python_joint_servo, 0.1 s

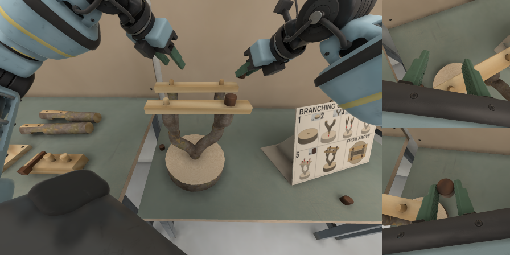R joints 123 3 -55 69 -113 75 10, 657 96 365, 47 57 -67, 77 -63 0, 26. L joints 146 61 -78 113 -97 85 45, 554 292 393, 67 -9 -74, -14 -99 0, 54. Torso joints 317. Base. Head 29 42. Camera 215 41 504, 65 36 -67, 48 -87 0
right.servo_j([2.142, 0.047, -0.959, 1.213, -1.976, 1.315, 0.179])
right.gripper.move(0.026)
left.servo_j([2.550, 1.069, -1.364, 1.971, -1.693, 1.484, 0.780])
left.gripper.move(0.054)
torso.move(0.317)
base.move(0.000, 0.000, 0.000)
head.move(0.506, 0.733)

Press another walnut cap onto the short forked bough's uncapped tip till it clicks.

right.servo_j([2.174, 0.027, -0.941, 1.289, -1.929, 1.366, 0.206])
right.gripper.move(0.000)
